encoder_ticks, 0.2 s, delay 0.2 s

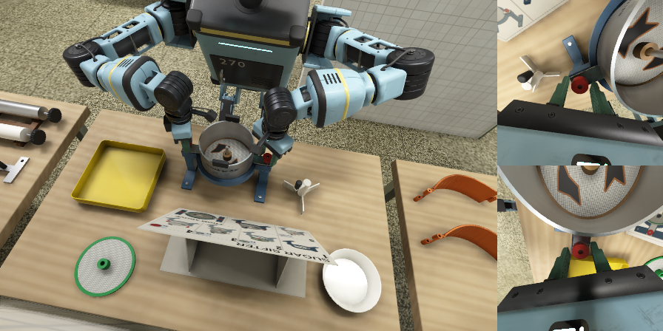R joints 116 33 -79 109 -88 100 -33, 462 -122 156, -1 0 -100, 94 33 -1, 39. L joints 141 33 -109 110 -74 77 34, 462 128 156, 1 -1 -100, -63 -78 0, 39. Torso joints 399. Base. Camera 897 104 803, -52 -4 -85, -17 98 6
3368,2422,1150,3286,1052,3191,1670,39,3653,2422,804,3301,1209,2929,2430,39,399,0,0,2048

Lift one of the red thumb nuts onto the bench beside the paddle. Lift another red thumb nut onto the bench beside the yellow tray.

3381,2424,1135,3288,1059,3180,2190,20,3612,2434,857,3301,1185,2965,1918,20,398,0,0,2048
